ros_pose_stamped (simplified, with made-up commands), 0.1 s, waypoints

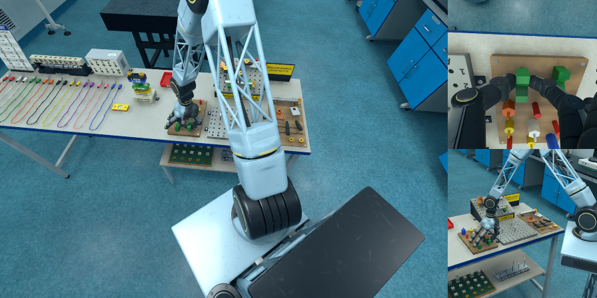R 648 -48 54, 4 4 -100, 64 77 5, 14, tips 0 -20 175, 30 114 165, 0 17 177, -30 114 165. Camera -2 165 875, 44 -29 -85, -55 -83 0
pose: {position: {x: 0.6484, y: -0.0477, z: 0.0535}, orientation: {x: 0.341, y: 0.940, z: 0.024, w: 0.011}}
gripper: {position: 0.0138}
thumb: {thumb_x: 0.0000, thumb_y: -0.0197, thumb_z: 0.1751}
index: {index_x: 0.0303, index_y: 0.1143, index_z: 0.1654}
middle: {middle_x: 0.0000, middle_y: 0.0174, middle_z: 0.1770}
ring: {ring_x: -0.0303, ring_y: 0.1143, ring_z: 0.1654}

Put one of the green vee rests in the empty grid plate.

pose: {position: {x: 0.6418, y: -0.0550, z: 0.0881}, orientation: {x: 0.341, y: 0.940, z: 0.024, w: 0.011}}
gripper: {position: 0.0007}
thumb: {thumb_x: 0.0000, thumb_y: -0.0023, thumb_z: 0.1677}
index: {index_x: 0.0303, index_y: 0.1063, index_z: 0.1704}
middle: {middle_x: 0.0000, middle_y: -0.0088, middle_z: 0.1650}
ring: {ring_x: -0.0303, ring_y: 0.1063, ring_z: 0.1704}
